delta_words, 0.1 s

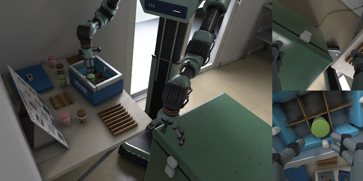R -232 794 1076, -1 100 -2, 45 -1 -89, 49, tips 0 -33 145, 12 33 146, -12 33 146. L 163 720 549, 0 100 0, -90 0 43, 126, tips 0 75 145, 12 -74 147, -12 -74 147. Base. Camera 1806, 4 66 75, 100 -7 0

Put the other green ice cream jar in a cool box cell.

R left 44 up 21 away 7 cw 5 tipright 1 open 4t500496500i500503500m500503500 L left 1 tipaway 0
